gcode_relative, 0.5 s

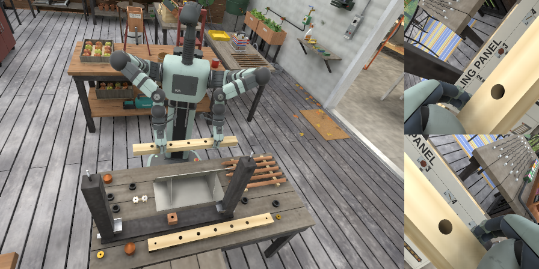R 468 -80 974, -21 -7 -98, 94 26 -22, 41, tips 13 12 104, 20 65 105, 5 65 105, -8 36 47. L 393 193 970, -21 -6 -98, -94 -25 22, 41, tips 13 -12 105, 20 -65 106, 5 -65 105, -8 -35 47. Base. Camera 1238 2 1814, -73 10 -68, 0 99 15

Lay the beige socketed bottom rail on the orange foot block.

T1 G91 G1 X2.8 Y-1.8 Z-1.5 A0.1 B0.1 C0.0 S25.9
T2 G91 G1 X3.3 Y-1.7 Z-0.8 A0.1 B0.1 C0.0 S25.8
M100 (base) 97.0 -41.2 0.0
